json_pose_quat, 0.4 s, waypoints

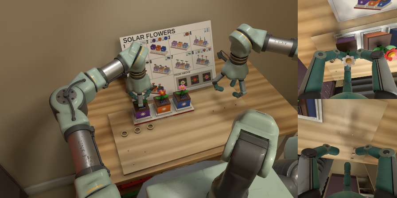R 467 -308 148, 0 0 -100, -34 -94 0, 44, tips 0 -30 132, 26 15 133, -26 15 132. L 565 29 105, 4 -2 -100, 32 -95 3, 5, tips 0 13 131, 8 -4 130, -9 -4 130. Base. Camera -115 177 847, 66 -18 -73, -29 -96 -3
{"right": {"position": [0.467, -0.308, 0.148], "rotation": [0.000, 0.985, -0.173, 0.000], "gripper": 0.044, "thumb": [0.000, -0.030, 0.132], "index": [0.026, 0.015, 0.133], "middle": [-0.026, 0.015, 0.132]}, "left": {"position": [0.565, 0.029, 0.105], "rotation": [0.013, 0.987, 0.160, 0.018], "gripper": 0.005, "thumb": [0.000, 0.013, 0.131], "index": [0.008, -0.004, 0.130], "middle": [-0.009, -0.004, 0.130]}, "base": [0.000, 0.000, 0.000]}

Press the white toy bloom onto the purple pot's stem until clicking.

{"right": {"position": [0.467, -0.309, 0.147], "thumb": [0.000, -0.031, 0.133], "index": [0.025, 0.014, 0.132], "middle": [-0.026, 0.014, 0.132]}, "left": {"rotation": [0.012, 0.987, 0.160, 0.017], "gripper": 0.013, "thumb": [0.000, 0.018, 0.131], "index": [0.012, -0.006, 0.131], "middle": [-0.012, -0.007, 0.130]}}
